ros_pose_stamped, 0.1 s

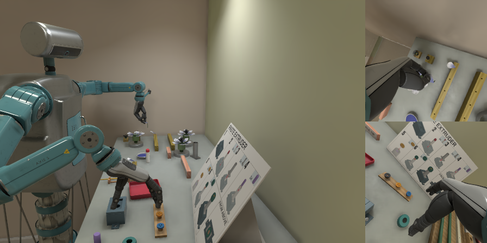R 381 -420 992, 0 0 -100, 100 0 0, 96, tips 15 -12 123, 21 106 124, 4 106 125. L 425 502 1017, 53 -22 -82, 73 -37 58, 0, tips 22 -59 117, 20 -69 126, 5 -35 77. Base. Camera 408 -1007 1356, 17 96 -22, 99 -17 1
right_pose: {position: {x: 0.3810, y: -0.4202, z: 0.9920}, orientation: {x: 0.707, y: 0.707, z: 0.000, w: 0.000}}
right_gripper: {position: 0.0960}
right_thumb: {thumb_x: 0.0150, thumb_y: -0.0120, thumb_z: 0.1231}
right_index: {index_x: 0.0212, index_y: 0.1056, index_z: 0.1243}
right_middle: {middle_x: 0.0040, middle_y: 0.1063, middle_z: 0.1253}
left_pose: {position: {x: 0.4248, y: 0.5023, z: 1.0174}, orientation: {x: 0.809, y: 0.503, z: 0.176, w: 0.247}}
left_gripper: {position: 0.0000}
left_thumb: {thumb_x: 0.0216, thumb_y: -0.0592, thumb_z: 0.1170}
left_index: {index_x: 0.0202, index_y: -0.0687, index_z: 0.1261}
left_middle: {middle_x: 0.0052, middle_y: -0.0350, middle_z: 0.0767}
base: {forward: 0.0000, left: 0.0000, turn_left: 0.000}

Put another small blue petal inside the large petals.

right_pose: {position: {x: 0.3809, y: -0.4201, z: 0.9921}, orientation: {x: 0.707, y: 0.707, z: 0.000, w: 0.000}}
left_pose: {position: {x: 0.3814, y: 0.4892, z: 1.0203}, orientation: {x: 0.888, y: 0.348, z: 0.136, w: 0.268}}
left_thumb: {thumb_x: 0.0218, thumb_y: -0.0631, thumb_z: 0.1149}
left_index: {index_x: 0.0200, index_y: -0.0648, index_z: 0.1254}
left_middle: {middle_x: 0.0053, middle_y: -0.0343, middle_z: 0.0768}
